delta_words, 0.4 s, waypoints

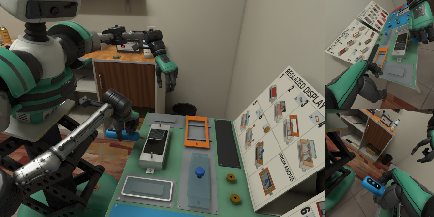R -143 474 620, -9 100 1, 12 0 99, 26, tips 16 26 124, 23 68 125, 6 67 125, -9 33 87, -21 39 94. L 11 391 848, 0 100 -1, -59 1 81, 42, tips 15 -18 124, 24 -75 125, 6 -76 125, -10 -40 66, -21 -39 60. Base. Camera 513, 0 51 86, 100 -1 0

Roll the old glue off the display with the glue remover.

R away 2 tipaway 0 close 15t500526490i499488497m500489496r499503505l501500500 L right 0 open 1t500499500i500500500m500500500r500500500l501501500 B500500500
